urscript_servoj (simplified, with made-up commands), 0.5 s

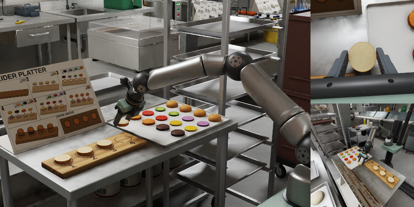R joints 11 54 43 68 119 -43 45, 801 122 54, 56 0 -83, 0 -100 0, 53. Torso joints 459. Camera -555 1243 725, 68 -66 -32, -69 -72 0
servoj([0.1996, 0.9480, 0.7559, 1.1877, 2.0739, -0.7534, 0.7853])
rq_move(133)
set_torso([0.459])

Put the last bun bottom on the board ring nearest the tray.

servoj([0.1301, 0.7784, 0.7020, 1.4900, 1.9987, -0.6772, 1.0791])
rq_move(134)
